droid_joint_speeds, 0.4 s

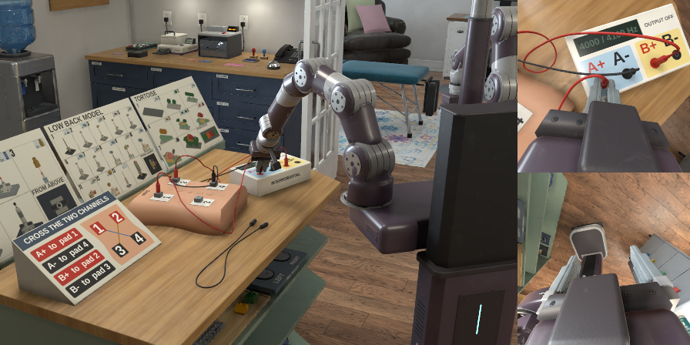R joints 8 4 -3 126 0 54 -8, 344 -228 1053, 0 0 -100, 0 -100 0, 94. L joints 20 26 40 76 73 13 -91, 592 333 899, 59 -1 -80, -4 -100 -1, 12. Torso joints 670. Base. Camera -1280 808 1600, 91 -23 -35, -24 -97 0

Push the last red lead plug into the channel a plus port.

[0.00, 0.01, 0.00, -0.01, 0.00, 0.00, 0.00, 0.00, 0.00, 0.04, 0.02, -0.04, 0.06, 0.00, -0.06, 1.00, 0.000, 0.000, 0.000, 0.000]
